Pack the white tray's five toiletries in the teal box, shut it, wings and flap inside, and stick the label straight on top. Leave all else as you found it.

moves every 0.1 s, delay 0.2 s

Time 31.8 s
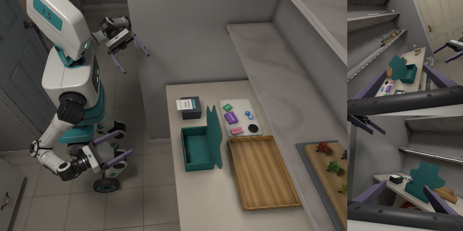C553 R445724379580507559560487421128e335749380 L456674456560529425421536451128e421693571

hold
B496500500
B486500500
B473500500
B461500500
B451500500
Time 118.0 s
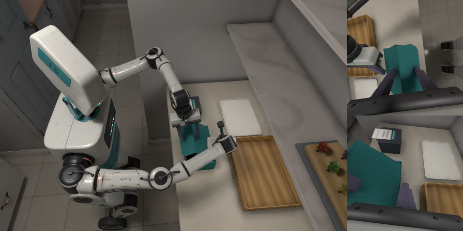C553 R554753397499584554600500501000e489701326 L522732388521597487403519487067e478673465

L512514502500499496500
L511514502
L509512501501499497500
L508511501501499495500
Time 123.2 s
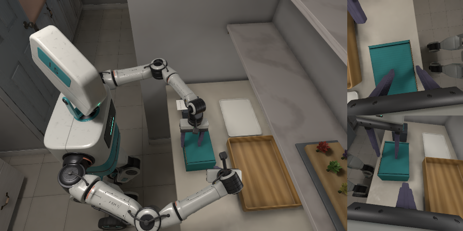C553 R550739352499584554600500501000e482699289 L523749388496599485401494490075e482685460

L499462500
L499467499
L500476500
L501487500
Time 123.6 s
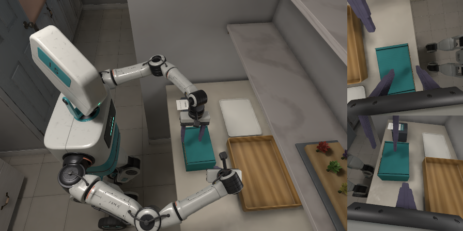C553 R550738352499584554600500501000e482699289 L523735388496599485401494490075e482679459

hold
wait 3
B500500501
B494500510
B483500527
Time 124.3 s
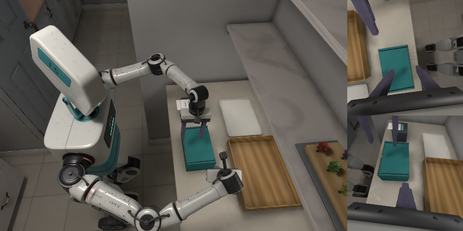C553 R550739352499584554600500501000e482699289 L523730388496599485401494490075e481676458

R499499502 L499499502 B473499545
B467498555
R500499501 L499500501 B465498557
B468499552
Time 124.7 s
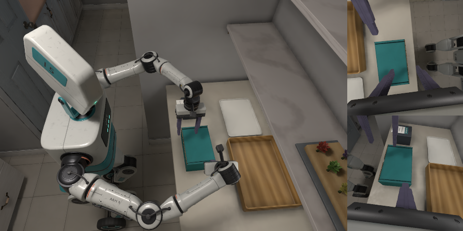C553 R545739364495584554600500509000e482699296 L516730398497599485402494482075e469676463

R500500500 B476499540
B487499522
R502502498 L502501499
R502502497 L502501498
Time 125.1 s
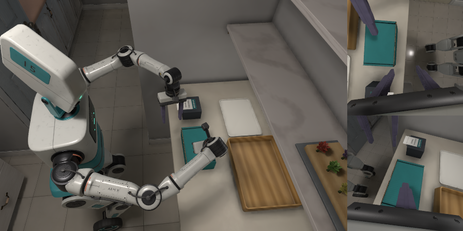C553 R533738384487584553597500523000e481699309 L499730414499599484405494468075e441676473

hold
hold
hold
hold
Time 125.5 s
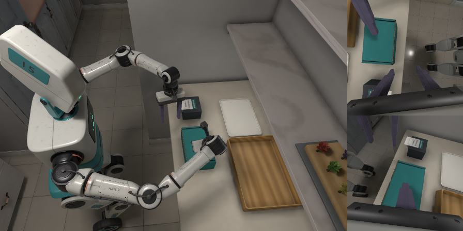C553 R532739386486584552597500525000e481699309 L497730415499599484406494466075e439676472

R501500497499504500500 L500504509501501497483
R501500493499508500500 L500508520502501492500
R502499489498511500500 L501511530503501488500
R504499487497514501500 L501512535505502486500
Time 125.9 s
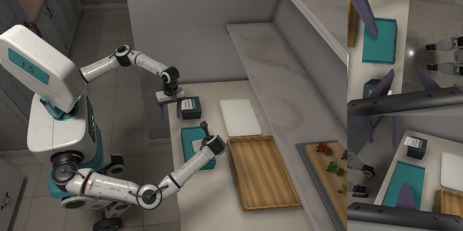C553 R532739386487584552597500525000e481699308 L497730415500599485406495466075e439676474

R504499485497516501500 L501511533506503485500
R504500483497517500500 L502509529506503485500
R504500483497517500500 L502506524506503485500
R503500483497516501500 L502505520506502485500
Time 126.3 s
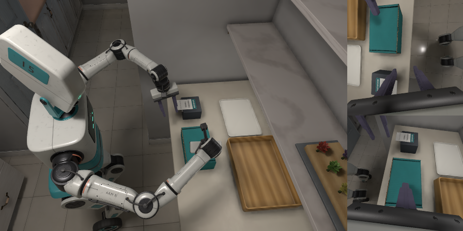C553 R533738381498586550600501502000e479699300 L497736431522597492406518470058e429678489

R503499483497516501500 L503504517506502485500
R503499483497517501500 L503503515506503484500
R503499484497516500500 L503503515506503484500
R503500485497514500500 L504503516506502485500
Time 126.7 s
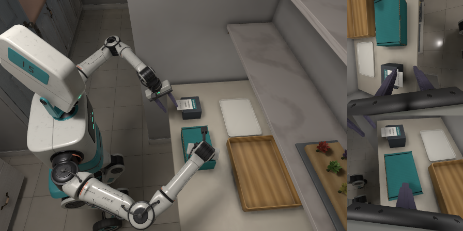C553 R535738373510589545597501477000e476699292 L498738440544590500413543477058e420680498

R503500489498511501500 L504505517506502485500
R502500492499508501500 L504506519506502484500
R500500496499504500500 L504507521505502484500e480513513
L505507520504502485500
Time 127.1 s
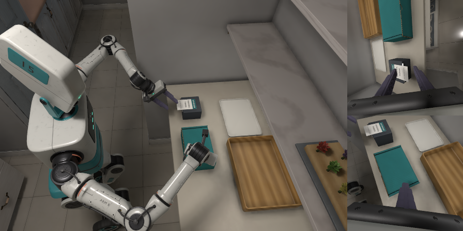C553 R536738366518590539590501456000e474697288 L499740447564576506425564485058e412684505

L505507517504501489500
L505506513503501493500
L504503507501501496500
hold
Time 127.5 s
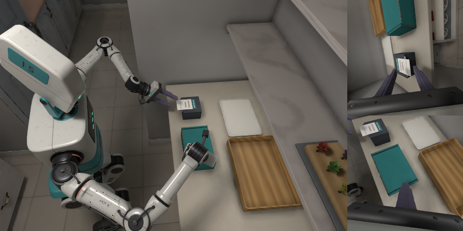C553 R536738365520591537588500453000e473697288 L501743455578562509439579492058e404690510

hold
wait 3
L501500500
hold
hold
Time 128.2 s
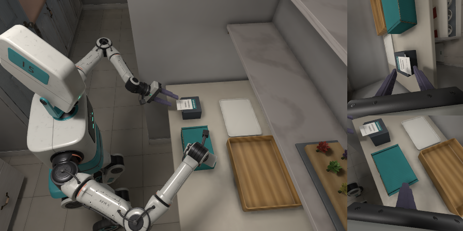C553 R536738365520591537588500453000e473697288 L502744458581558509443582494058e402691511

hold
L506504500
L512508501
L516511501
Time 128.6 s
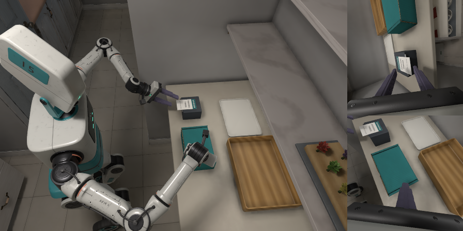C553 R536738365520591537588500453000e474697288 L502744458581558509443582494058e403691511

L516512501
L514510501
L511508501
L507504500
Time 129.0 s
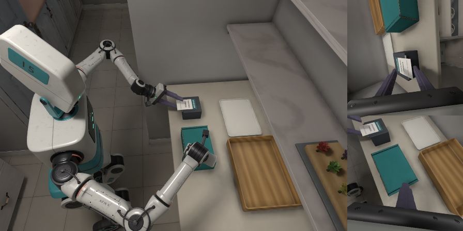C553 R536738365520591537588500453000e474697288 L509749458581558509443582494058e407694509

L502501500
hold
L500500500500500500460
L500500500500500500460
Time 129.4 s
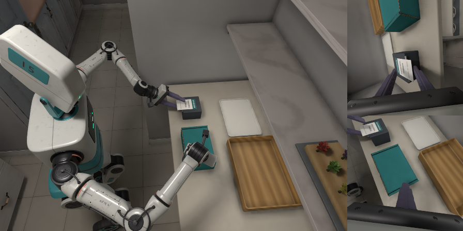C553 R536738365520591537588500453000e474697288 L512750458581558509443582494058e409695508

L500500500500500500460
hold
L500500500500500500460
L500500500500500500472
hold
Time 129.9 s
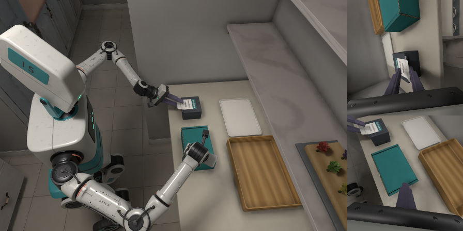C553 R536738365520591537588500453000e473697288 L512750458581558509443582494019e409695508

hold
hold
hold
L499489500
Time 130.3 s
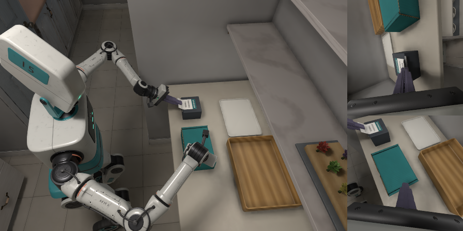C553 R536738365520591537588500453000e473697288 L511750458581558509443582494000e409695508

L498478500
L497471500e495482502
L497467500
L497466498
